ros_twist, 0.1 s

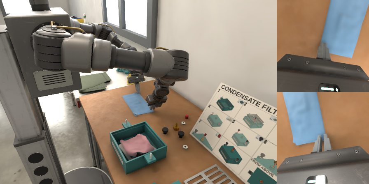R 527 -29 850, 2 46 -89, 100 -5 -1, 8. L 539 203 837, 0 -43 -90, -100 1 0, 0. Base. Camera 81 -813 1454, 36 80 -48, 91 -41 0

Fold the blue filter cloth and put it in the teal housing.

right_twist: {linear: {x: -0.014, y: 0.004, z: 0.008}, angular: {x: -0.13, y: 0.16, z: -0.64}}
right_gripper: {position: 0.015}
left_twist: {linear: {x: 0.000, y: 0.000, z: 0.000}, angular: {x: 0.00, y: 0.00, z: 0.00}}
left_gripper: {position: 0.000}
cmd_vel: {linear: {x: 0.000, y: 0.000}, angular: {z: 0.00}}
